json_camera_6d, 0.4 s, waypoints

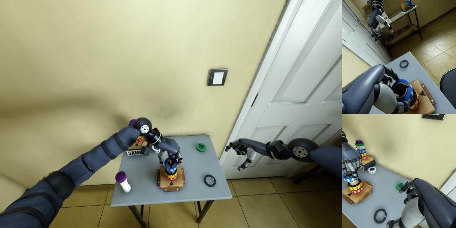R 266 186 554, -48 75 46, -26 -62 74, 51, tips 15 2 124, 15 91 126, 6 44 75, -10 41 66, -22 39 59. L 0 220 588, 2 87 50, -100 5 -5, 35, tips 16 -13 125, 15 -81 126, 6 -45 63, -10 -43 56, -22 -41 51. Base. Camera 685, 0 -77 -64
{"right": {"position": [0.266, 0.186, 0.554], "rotation": [-0.835, -0.233, -0.498, -0.265, -0.623, 0.736], "gripper": 0.051, "thumb": [0.015, 0.002, 0.124], "index": [0.015, 0.091, 0.126], "middle": [0.006, 0.044, 0.075], "ring": [-0.010, 0.041, 0.066], "little": [-0.022, 0.039, 0.059]}, "left": {"position": [0.000, 0.220, 0.588], "rotation": [0.066, 0.499, -0.864, -0.998, 0.050, -0.047], "gripper": 0.035, "thumb": [0.016, -0.013, 0.125], "index": [0.015, -0.081, 0.126], "middle": [0.006, -0.045, 0.063], "ring": [-0.010, -0.043, 0.056], "little": [-0.022, -0.041, 0.051]}, "base": [0.000, 0.000, 0.000]}

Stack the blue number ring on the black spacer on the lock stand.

{"right": {"position": [0.266, 0.186, 0.554], "rotation": [-0.832, -0.225, -0.507, -0.278, -0.622, 0.732], "gripper": 0.050, "thumb": [0.015, 0.002, 0.124], "index": [0.015, 0.091, 0.125], "middle": [0.006, 0.044, 0.075], "ring": [-0.010, 0.041, 0.065], "little": [-0.021, 0.039, 0.059]}, "left": {"position": [0.000, 0.223, 0.592], "rotation": [0.063, 0.337, -0.939, -0.998, 0.049, -0.049], "gripper": 0.021, "thumb": [0.017, -0.025, 0.123], "index": [0.016, -0.069, 0.124], "middle": [0.006, -0.044, 0.063], "ring": [-0.010, -0.043, 0.055], "little": [-0.021, -0.041, 0.052]}, "base": [0.000, 0.000, 0.000]}
